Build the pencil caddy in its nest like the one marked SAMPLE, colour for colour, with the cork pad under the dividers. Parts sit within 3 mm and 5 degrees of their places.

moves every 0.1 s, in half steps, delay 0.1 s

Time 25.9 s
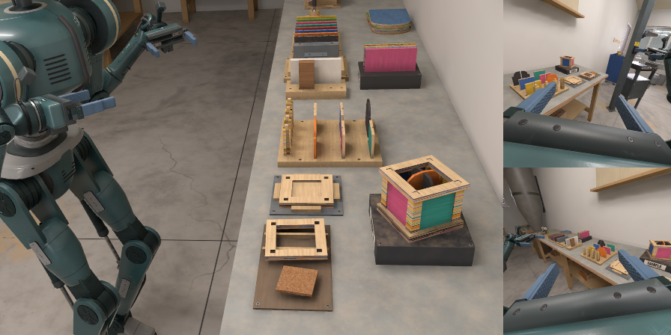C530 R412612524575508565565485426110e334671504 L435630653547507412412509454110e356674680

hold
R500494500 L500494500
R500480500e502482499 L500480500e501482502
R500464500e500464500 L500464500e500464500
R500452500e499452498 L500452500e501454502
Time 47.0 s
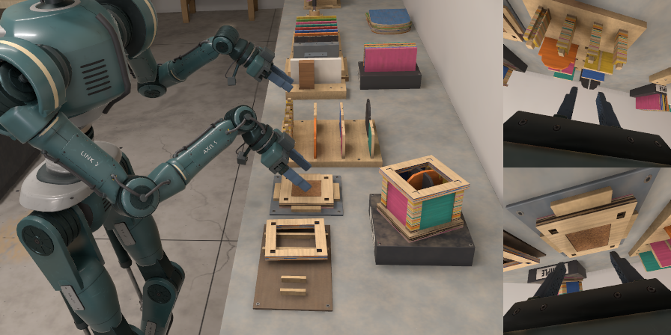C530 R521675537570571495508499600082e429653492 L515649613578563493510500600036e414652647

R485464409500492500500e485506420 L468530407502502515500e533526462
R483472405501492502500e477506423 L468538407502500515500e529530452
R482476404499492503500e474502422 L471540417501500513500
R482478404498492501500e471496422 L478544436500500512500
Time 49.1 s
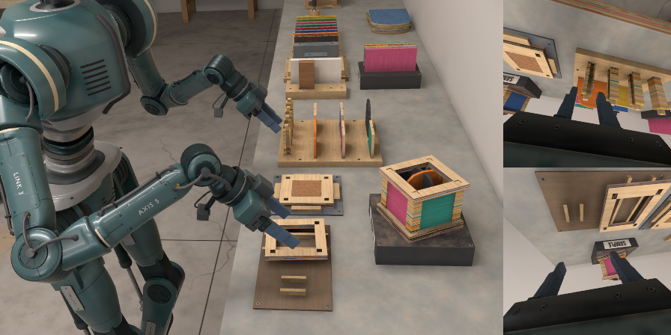C530 R507657463568572509487500599082e403643435 L506664586567574494510500600036e419660634

R500500500 L528526500
L527526498
L520522498
L515516498
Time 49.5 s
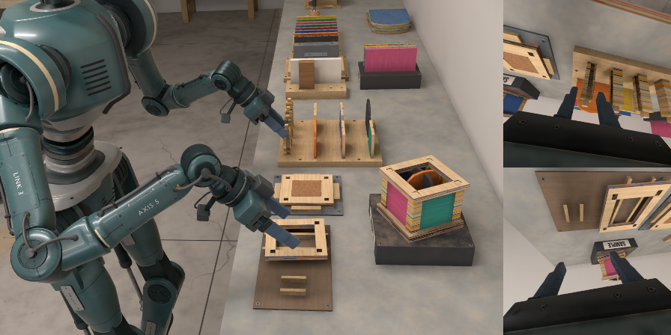C530 R507657463568572510486500599082e403643435 L511669586568573493510500600036e420661633

L509508499
hold
L500500500
hold
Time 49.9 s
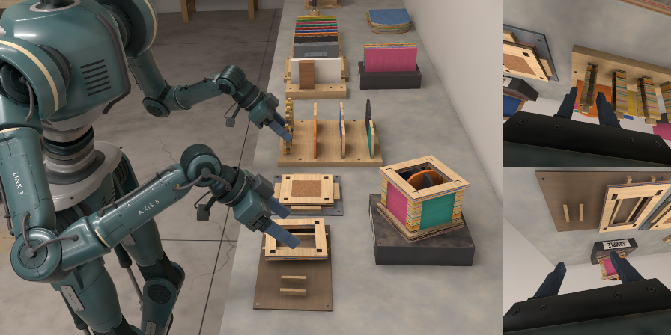C530 R507657463568572510486500599082e403643435 L513671586568573493510500600036e421661632

L500500500500500500464
hold
hold
hold
hold
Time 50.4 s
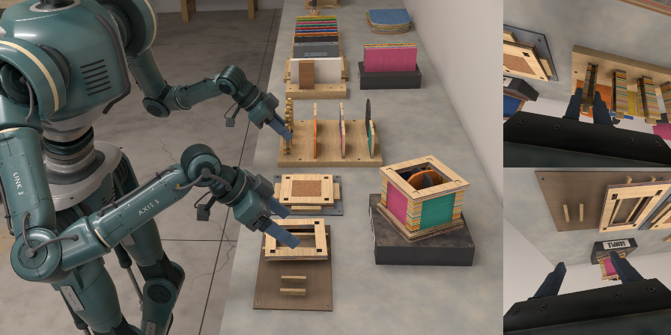C530 R507657463568572510486500599082e403643435 L513671586568573493510500600020e421661632

hold
L500498500
L500480500
L501460497500502500500
L505444485500510500500
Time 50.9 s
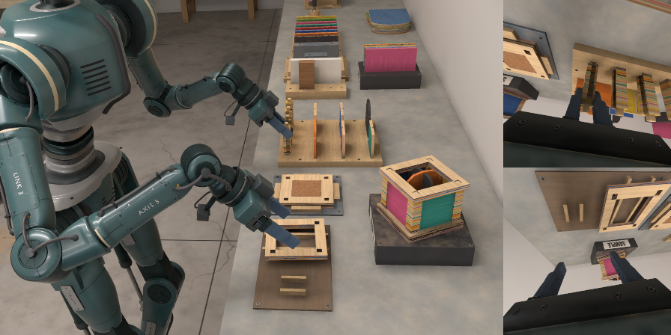C530 R507657463568572510486500599082e403643435 L513669586568573493510500600020e422661632

L511438472500518500500
L515448458498528501500
L516464453498534501500
L517480450500538500500
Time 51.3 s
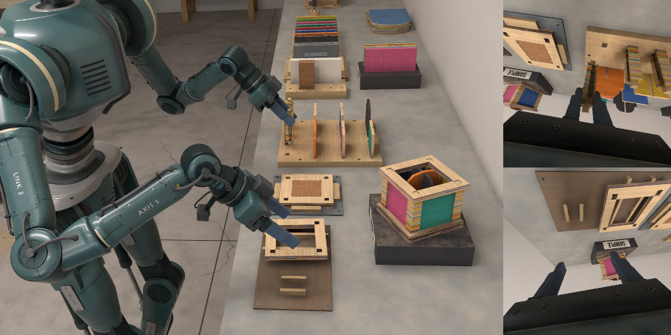C530 R507657463568572510486500599082e403643435 L515658579566573483525500597020e431659631

L517488447499538498500
L517494447497538499500
L517496447498538501500
L516500449500538500500
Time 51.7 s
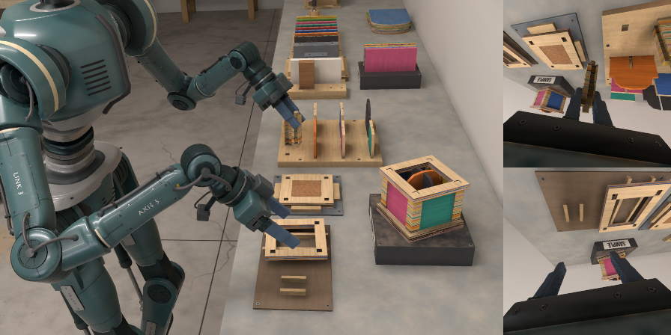C530 R507657463568572510486500599082e403643435 L519656568559573465550501586020e439656631

L516502449499538498500
L514504450497536499500
L514504450498536501500
L514506450500538500500
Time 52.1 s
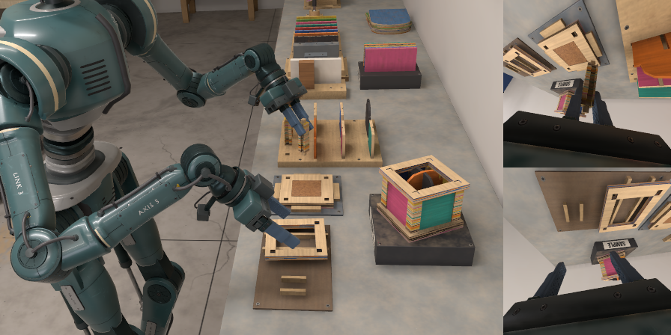C530 R507657463568572510486500599082e403643435 L522656558547573451572501570020e447654630

L514506450499538498500
L514506450498536501500
L515506451498536501500
L513506452500538500500
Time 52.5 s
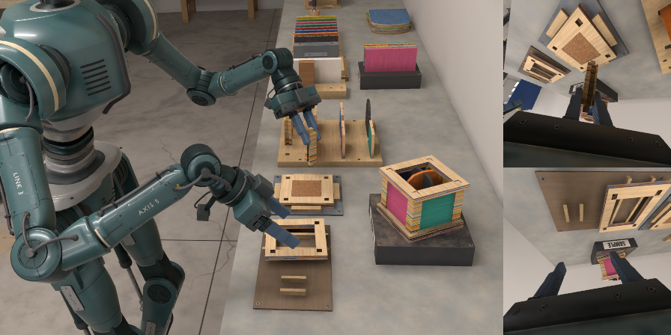C530 R507657463568572510486500599082e403643435 L525658547532573440588501548020e455651625

L513508452499538498500
L513508452499536498500
L513510452500536500500
L512512453500536500500
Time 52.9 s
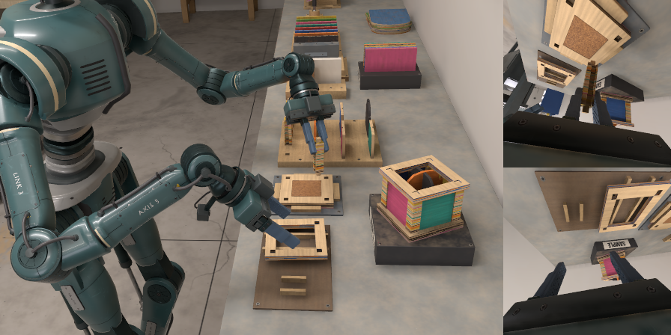C530 R507657463568572510486500599082e403643435 L527659537515573433598501522020e463647618

L513514455500536500500
L511516461499532498500
L508518467499526498500
L504520479500518500500
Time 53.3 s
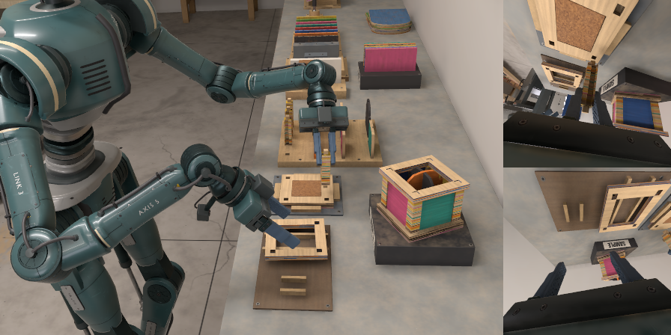C530 R507657463568572510486500599082e403643435 L530663528498573432600501497020e471642608

L503522489500510500500
L502514496
hold
L500500500
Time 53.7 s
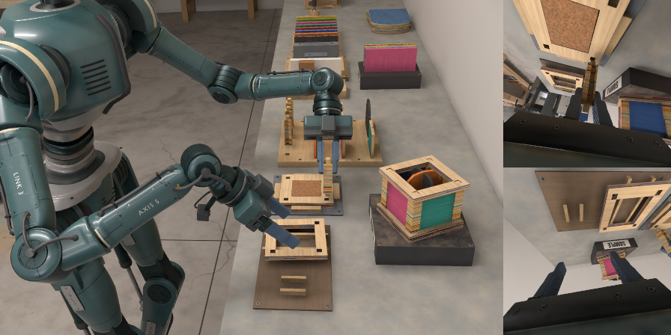C530 R507657463568572510486500599082e403643435 L530666526493573432600501490020e473641604

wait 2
L499502498502502499500
L495504496503504498500
L495502496
hold
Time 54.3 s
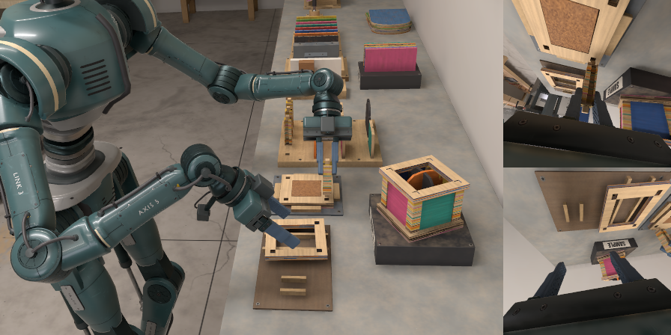C530 R507657463568572510486500599082e403643435 L530667525493574433599500489020e473641604

hold
L500500500502500499500
L499502498
L499504498
L500508500
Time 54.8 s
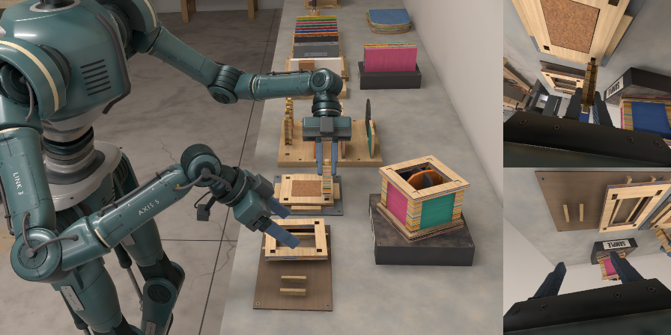C530 R507657463568572510486500599082e403643435 L530667525493575434599499489020e473641603

L500510500
L500510500
L500510500
L500510500
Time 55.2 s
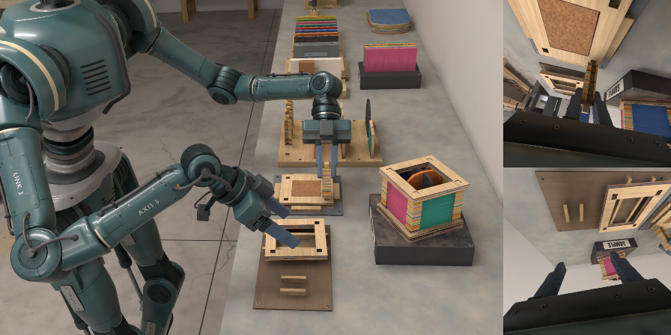C530 R507657463568572510486500599082e403643435 L530669525493574434599499489020e472641603

L500512500
L500510500
L500510500
hold
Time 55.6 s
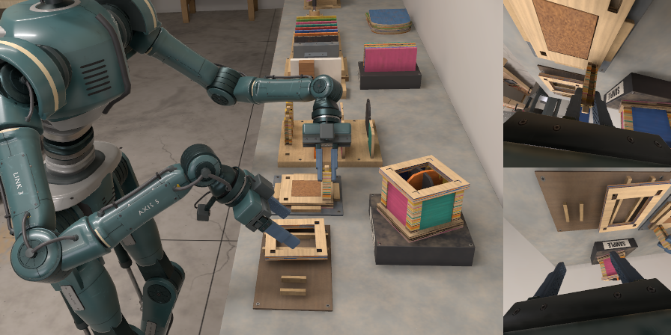C530 R507657463568572510486500599082e403643435 L530671525493574434599499489020e472642603

hold
hold
L500504500502500499517
hold
L500502500500500500500
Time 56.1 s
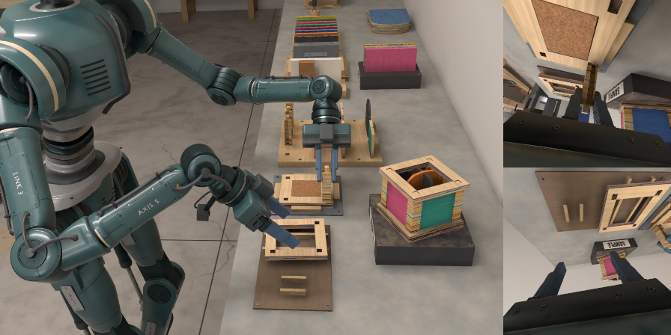C530 R507657463568572510486500599082e403643435 L530671525493575434599499489026e472642603

hold
hold
hold
L501492509
L502478522
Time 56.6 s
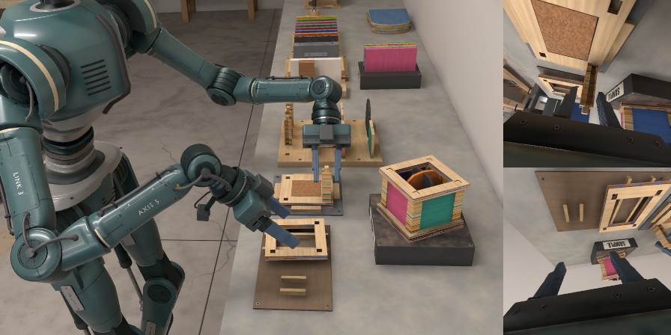C530 R507657463568572510486500599082e403643435 L530671525493575434599499489037e472642603

L503462540500496500500
L502452557500492500500
L496452575500484500500
L491456590498474501500
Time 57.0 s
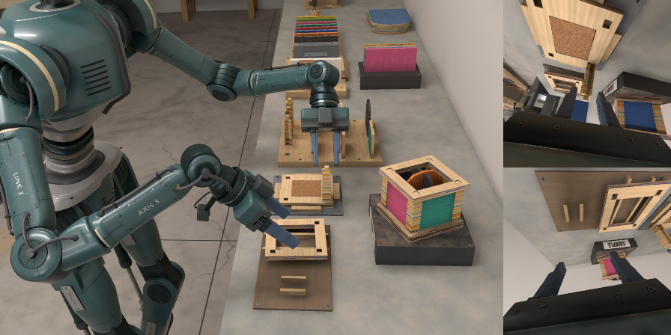C530 R507657463568572510486500599082e403643435 L530663534496575434600499493037e471641609

L488466596498466501500
L486476593498462501500
L484486586500460500500
L484492582500460500500
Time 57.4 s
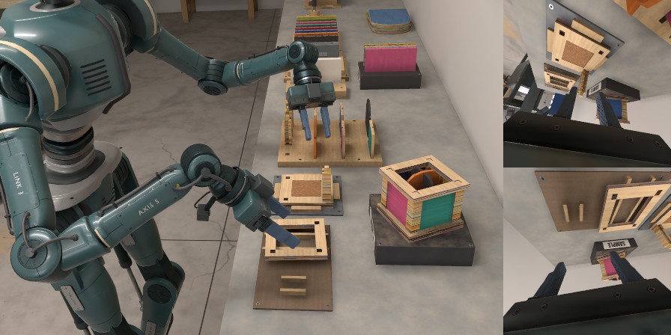C530 R507657463568572510486500599082e403643435 L527657554513574434598499518037e463644626

L484496578498462501500
L484500578498462501500
L484500578500462500500
L484500578500462500500e435502544
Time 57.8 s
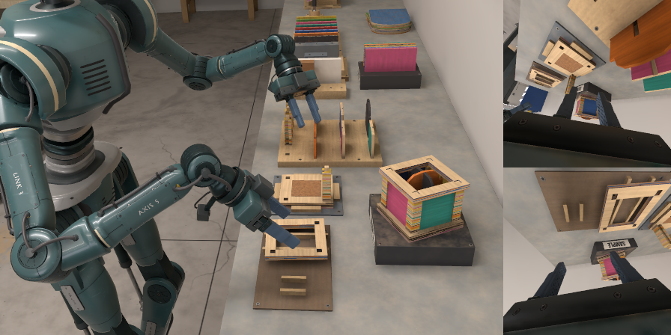C530 R507657463568572510486500599082e403643435 L524656570531573440589499546037e450645640

L483500576500460500500
L481502577500460500500
L482500579500462500500
L482500579500462500500
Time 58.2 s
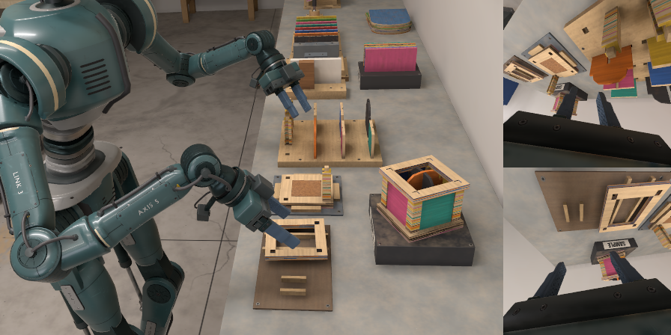C530 R507657463568572510486500599082e403643435 L520656586547573451572499569037e437645649

L482500579499460498500
L480500580499460498500e437512503
L480502580500460500500
R500500500 L480504580500460500500
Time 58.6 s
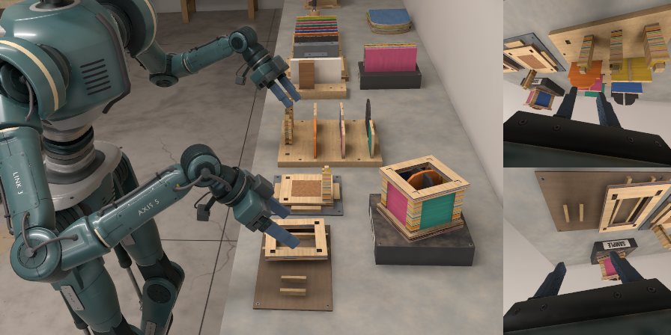C530 R507657463568572510486500599082e403643435 L516656603560572466550500587037e423646652

L479508581500462500500
L479512581500462500500
L480518575500464500500
L482524562500468500500
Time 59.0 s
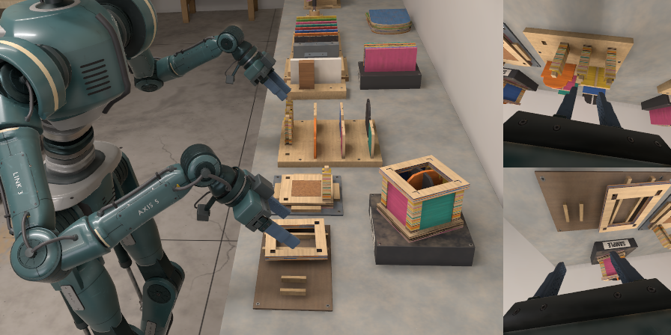C530 R507657463568572510486500599082e403643435 L512657620568572483524500597037e411648651

L487530545502476499500
L494532525502488499500
L498528508500496500500
hold
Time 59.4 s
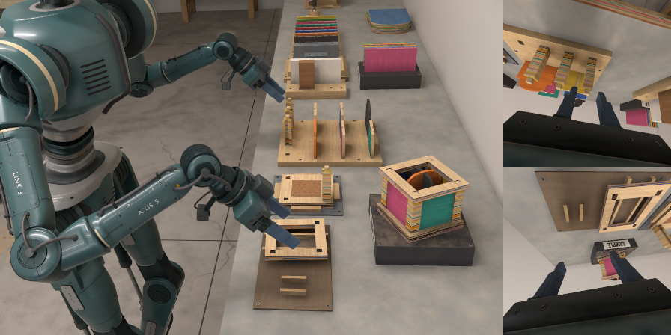C530 R507657463568572510486500599082e403643435 L510663628570571493510500599037e404651647

L500504500
hold
hold
L512512500
L522522498
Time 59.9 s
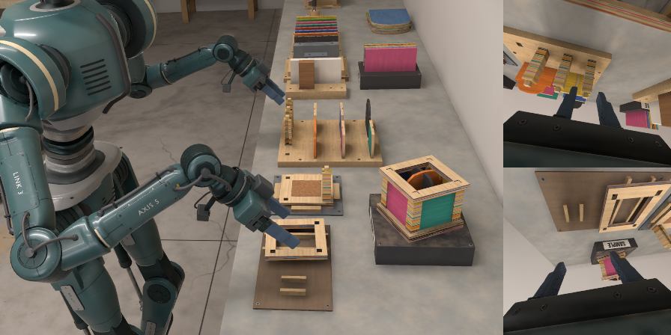C530 R507657463568572510486500599082e403643435 L510664628570571493510500600037e403651646

L528528497
L526528496
L522524498
L518518499
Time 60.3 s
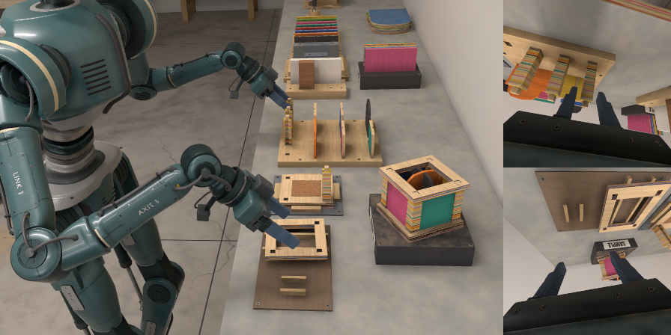C530 R507657463568572510486500599082e403643435 L516670628570571493510500599037e407653645

L511510498
hold
hold
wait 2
L500500500500500500464
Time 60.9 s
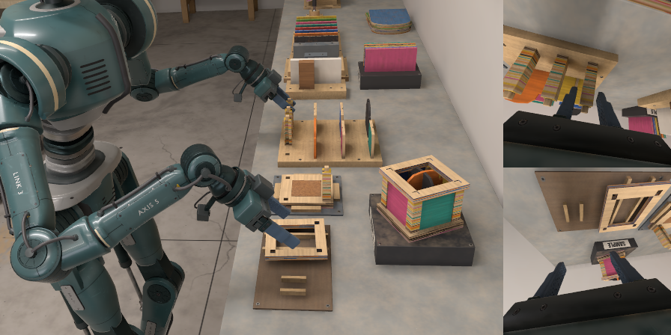C530 R507657463568572510486500599082e403643435 L518672627570571493510500599037e408653645

hold
hold
hold
hold
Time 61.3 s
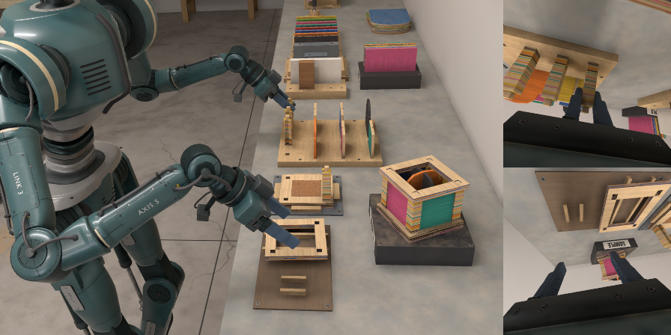C530 R507657463568572510486500599082e403643435 L518672627570571493510500599020e408653645

hold
L500490500
L500470500
L501444497
L500426496
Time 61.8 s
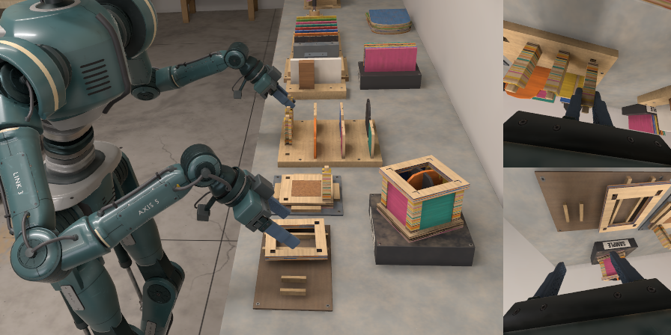C530 R507657463568572510486500599082e403643435 L517668627570571493510500600020e409653645

L501412486
L499404471
L496410447
L495430421e569492498
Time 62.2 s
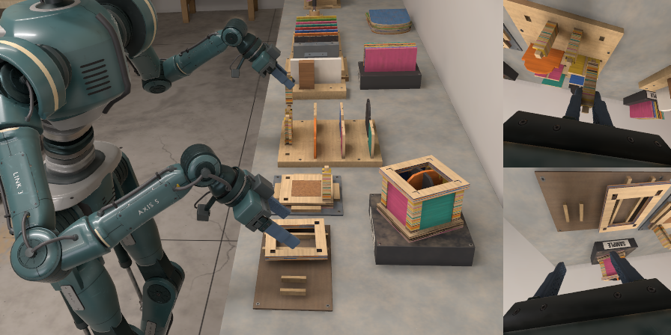C530 R507657463568572510486500599082e403643435 L517650623570571493510500600020e417649650

L494458405e571500485
L494484396e564506475
L492504393e557512463
L490514391501500502500e553518449
